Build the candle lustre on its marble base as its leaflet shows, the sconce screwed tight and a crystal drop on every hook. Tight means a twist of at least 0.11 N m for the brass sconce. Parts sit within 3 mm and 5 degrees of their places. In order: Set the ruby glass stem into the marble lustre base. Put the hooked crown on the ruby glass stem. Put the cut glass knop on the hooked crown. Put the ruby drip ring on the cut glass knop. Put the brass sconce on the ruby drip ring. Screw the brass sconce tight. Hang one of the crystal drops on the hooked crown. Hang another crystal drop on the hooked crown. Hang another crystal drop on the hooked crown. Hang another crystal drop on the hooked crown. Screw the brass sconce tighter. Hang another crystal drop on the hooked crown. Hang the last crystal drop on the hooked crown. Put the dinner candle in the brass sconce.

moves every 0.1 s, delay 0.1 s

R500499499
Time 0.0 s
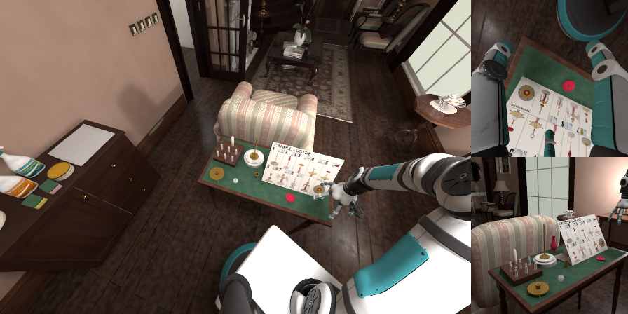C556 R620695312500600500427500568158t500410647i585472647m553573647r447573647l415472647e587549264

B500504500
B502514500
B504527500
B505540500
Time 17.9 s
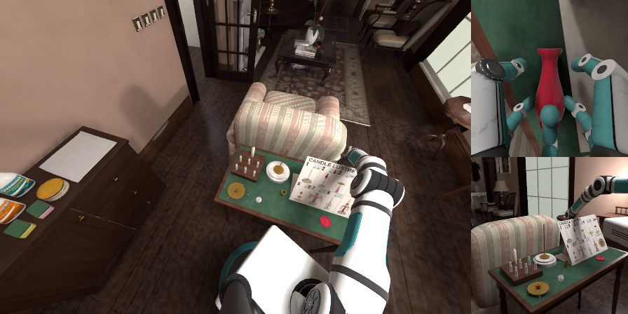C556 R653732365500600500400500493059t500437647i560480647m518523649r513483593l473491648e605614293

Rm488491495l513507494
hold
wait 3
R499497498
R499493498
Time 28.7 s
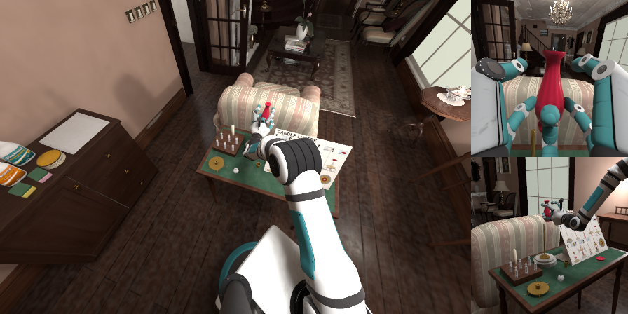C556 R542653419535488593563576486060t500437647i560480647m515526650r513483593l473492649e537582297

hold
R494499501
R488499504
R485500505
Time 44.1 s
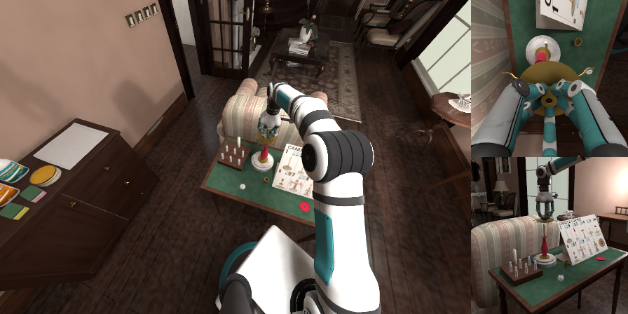C556 R544659391500600499405499468017t500482647i516495646m510513646r491513647l484495646e551568292

R509500508
R503498501501501499500
hold
hold
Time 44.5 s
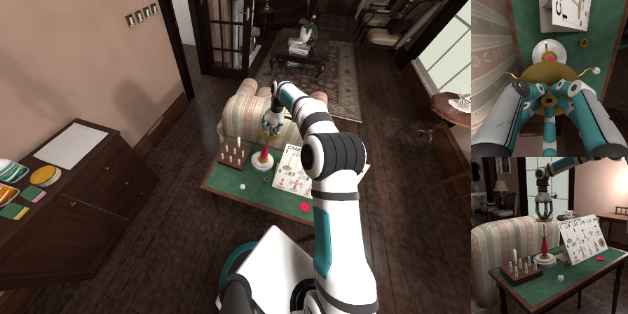C556 R548660395500600500403500474017t500482647i516495646m510513646r491513647l484495646e553573295

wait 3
R499498498
Rt501515492i486506492m491483490l515505492
hold
hold
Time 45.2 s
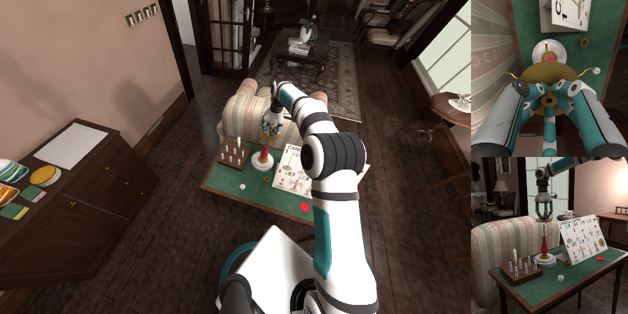C556 R548660395500600500404500474017t500482647i516495646m510513646r491513647l484495646e553573295

R500503498500501500500
R500507499500502500500
R500508499500502500500
R500505499
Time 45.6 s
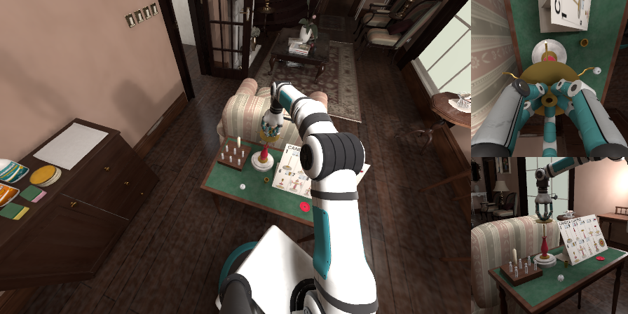C556 R548662395500600500403500475017t500482647i516495647m510513647r491513647l484495646e553574296

R500505498
R500504498t501516491m490483488r510482487l514506491
hold
R500499498
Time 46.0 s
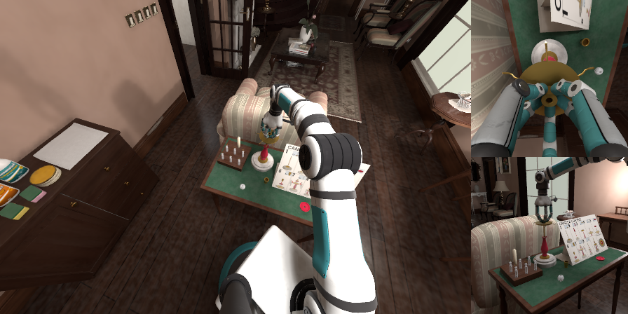C556 R548665395500600500403500476017t500482647i516495647m510513647r491513646l484495646e553575296

hold
hold
R500508498t501516491
R500521498t501516491
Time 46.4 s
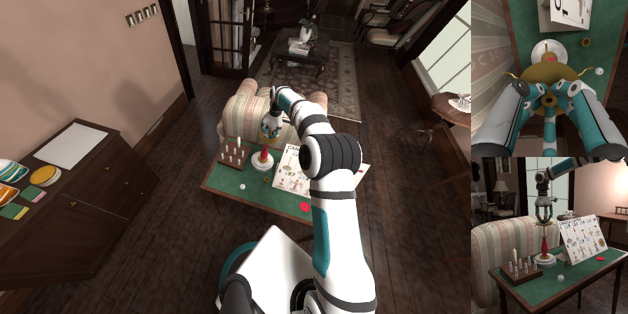C556 R548666395500600500403500476017t500482647i516495647m510513646r491513646l484495646e553575296

R500531498t501516491
R500533499t501516491
R500526498t501516491l514505492
R500517498t502516491
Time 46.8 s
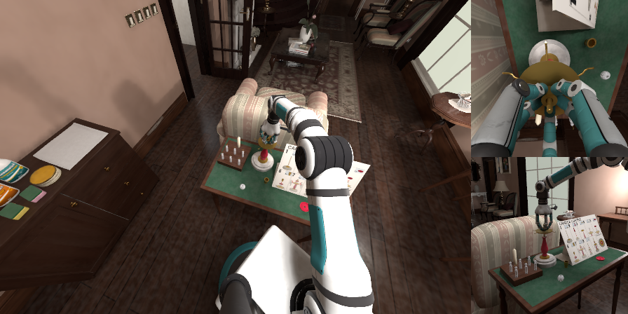C556 R547680395500600500403500476017t500482647i516495647m510513646r491513646l484495646e552580299

R500510498t502516491i486507492
R500507498t502516491
Rt502516491
Rt502516491r509482488
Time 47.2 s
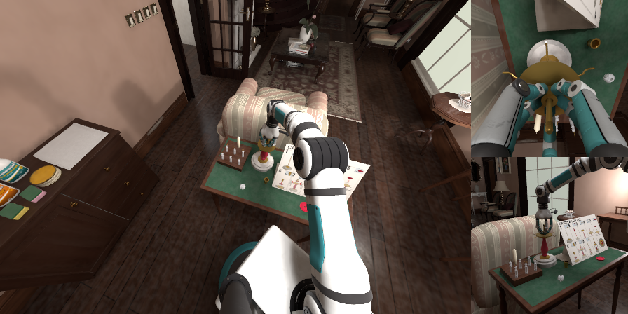C556 R547684395500600500403500476017t500482647i516495647m510513646r492513646l484494646e552583300

Rt502516491
Rt502516491
R500500498t501512493i489505494m493487491r507486491l510504494
Rt500504498i496502498m497495497r503495497l504502498
Rt500499500i501500500m500500501r500501500l499500500
Rm500501500
Rt500499500i501500500r500500499
Rm501500500r499500500l499500500
Rt500497500i503499500m502502500r498502500l497499500
Rt500493500i507498500m505506500r494507500l493498500
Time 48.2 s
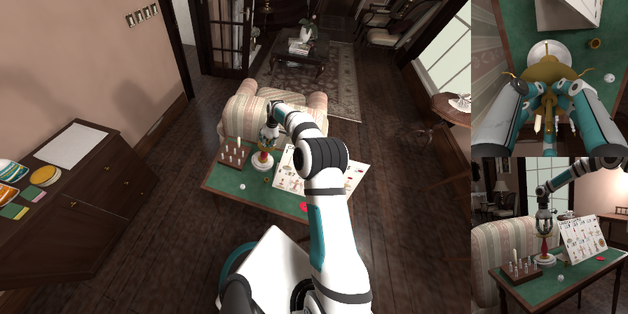C556 R547685395500600500403500476021t500480647i518494647m511515647r490515646l482494647e552583300

Rt500493500m505507500l493498500
Rt500494499i504499500m503505500l495499500
Rm501502500
Rt500501500
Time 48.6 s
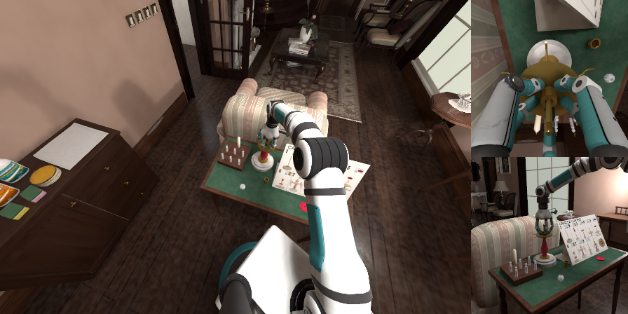C556 R547685395500600500403500476036t500473647i524492647m515521647r485521646l476492646e552583300

hold
hold
Rt500501500r500499500
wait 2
R500486499t500497500i504499500m502503500r498503500l497499500
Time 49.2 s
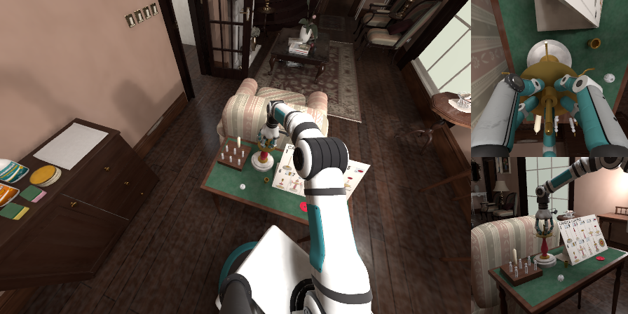C556 R547685395500600500403500476036t500474647i524492647m515521647r485521646l475492646e552583300

R500472499t500493500i507498500m504506500r496506500l493498500
R500460498t500490500i510497500m506508500r494508500l491497500
R499458496t500492500i508497500r495507500l492497500
R494466490m503504500
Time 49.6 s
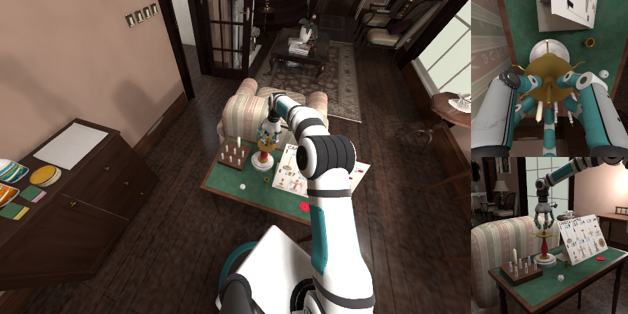C556 R547672395500600500403500476051t500466647i532490647m520527647r480527646l468490646e553578298

R487481481
R479497472
R473510465
R473521463
